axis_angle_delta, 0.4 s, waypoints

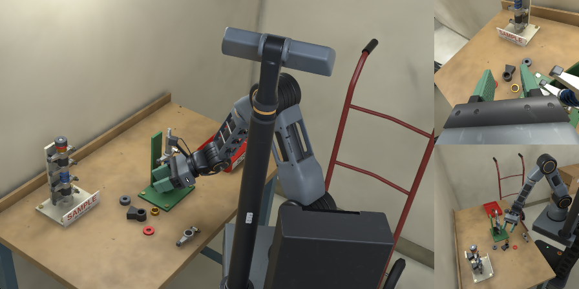R 274 398 136, -16 88 -45, 99 17 -2, 49. Base. Camera -984 293 1202, 81 -4 -59, 2 -100 8

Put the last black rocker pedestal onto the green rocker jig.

position: -2.4 5.0 -6.4; rotation: -0.08 0.00 -1.00 11.6
base: 0.0 0.0 0.0
